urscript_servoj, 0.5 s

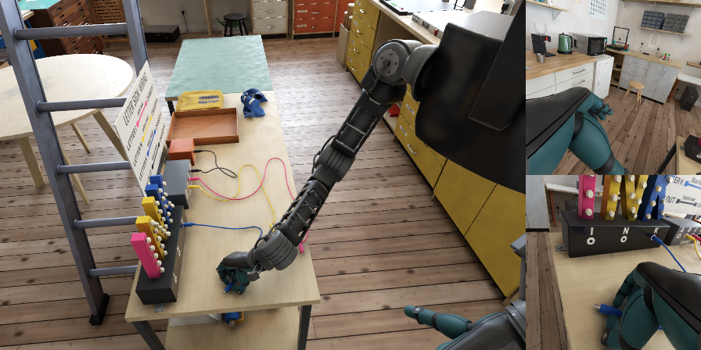R joints 14 14 -27 85 -21 -81 110, 576 -262 -4, 34 9 -93, 24 -97 0, 5, tips 18 32 106, 18 61 108, 7 44 74, -10 40 66. L joints 22 27 -11 130 39 -83 62, 521 133 364, 18 -66 -73, -98 -21 -6, 96, tips 15 12 123, 21 -106 124, 4 -106 125, -13 -107 122. Torso joints 403. Base. Camera 744 170 812, -42 -62 -66, -81 59 -3
servoj([0.2479, 0.2529, -0.4642, 1.4751, -0.3723, -1.4090, 1.9198]) # right
rq_move(240) # right
set_thumb([0.018, 0.032, 0.106]) # right
set_index([0.018, 0.061, 0.108]) # right
set_middle([0.007, 0.044, 0.074]) # right
set_ring([-0.010, 0.040, 0.066]) # right
servoj([0.3898, 0.4750, -0.1888, 2.2705, 0.6720, -1.4459, 1.0826]) # left
rq_move(0) # left
set_thumb([0.015, 0.012, 0.123]) # left
set_index([0.021, -0.106, 0.124]) # left
set_middle([0.004, -0.106, 0.125]) # left
set_ring([-0.013, -0.107, 0.122]) # left
set_torso([0.403])
set_base([0.000, 0.000, 0.0000])

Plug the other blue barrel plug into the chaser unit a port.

servoj([0.2478, 0.2524, -0.4645, 1.4739, -0.3725, -1.4083, 1.9204]) # right
rq_move(255) # right
set_thumb([0.018, 0.033, 0.105]) # right
set_index([0.018, 0.056, 0.107]) # right
set_middle([0.007, 0.044, 0.073]) # right
set_ring([-0.010, 0.041, 0.065]) # right
